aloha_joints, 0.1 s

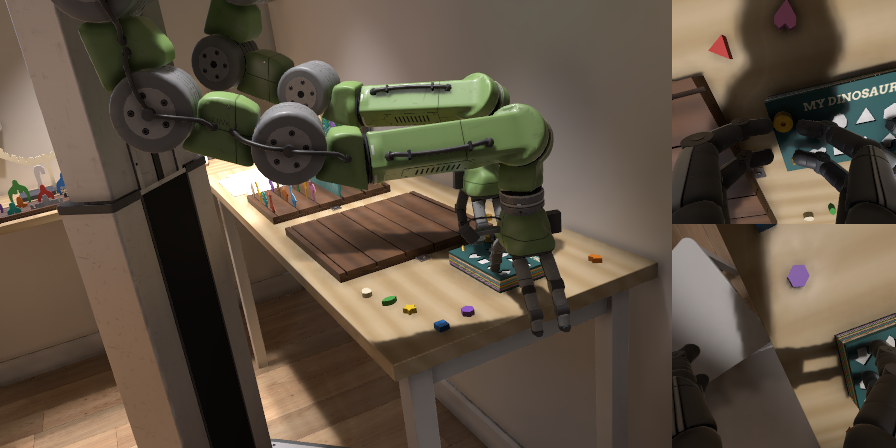R joints -23 9 44 35 149 106 56, 526 3 0, -1 5 -100, -38 92 5, 126, tips 19 -94 133, 18 94 133, -18 94 133, -18 -94 134. L joints 1 -31 84 34 38 -111 152, 436 198 15, -7 -3 -100, 46 -89 0, 22, tips 18 19 131, 18 -19 131, -18 -18 131, -18 18 130. Torso joints 728. Base. Camera 593 -839 454, -36 87 -34, 93 33 -16
[0.023, -0.534, 1.462, 0.589, 0.659, -1.934, 2.653, 0.17, 0.018, 0.019, 0.131, 0.018, -0.019, 0.131, -0.018, -0.018, 0.131, -0.018, 0.018, 0.130, -0.396, 0.160, 0.763, 0.618, 2.605, 1.856, 0.981, 1.00, 0.019, -0.094, 0.133, 0.018, 0.094, 0.133, -0.018, 0.094, 0.133, -0.018, -0.094, 0.134, 0.728, 0.000, 0.000, 0.000]

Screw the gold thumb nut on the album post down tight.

[0.025, -0.532, 1.472, 0.569, 0.661, -1.921, 2.758, 0.18, 0.018, 0.019, 0.131, 0.018, -0.019, 0.131, -0.018, -0.018, 0.130, -0.018, 0.018, 0.130, -0.420, 0.169, 0.742, 0.606, 2.563, 1.837, 1.022, 1.00, 0.019, -0.094, 0.133, 0.018, 0.087, 0.139, -0.018, 0.085, 0.139, -0.018, -0.094, 0.133, 0.727, 0.000, 0.000, 0.000]
